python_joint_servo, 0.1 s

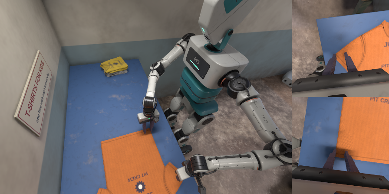R joints 62 -14 -73 53 -121 82 -29, 468 155 19, 0 18 -98, 100 1 0, 35. L joints 59 82 -81 99 82 -70 -70, 378 472 17, 0 -1 -100, 100 2 0, 34. Torso joints 388. Base. Camera 678 531 858, -26 -60 -76, -94 32 8
right.servo_j([1.084, -0.239, -1.273, 0.932, -2.110, 1.437, -0.498])
right.gripper.move(0.035)
left.servo_j([1.031, 1.428, -1.410, 1.736, 1.435, -1.215, -1.230])
left.gripper.move(0.034)
torso.move(0.388)
base.move(0.000, 0.000, 0.000)

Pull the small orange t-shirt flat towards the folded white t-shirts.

right.servo_j([1.083, -0.239, -1.274, 0.931, -2.110, 1.435, -0.499])
right.gripper.move(0.032)
left.servo_j([1.030, 1.426, -1.411, 1.735, 1.434, -1.214, -1.230])
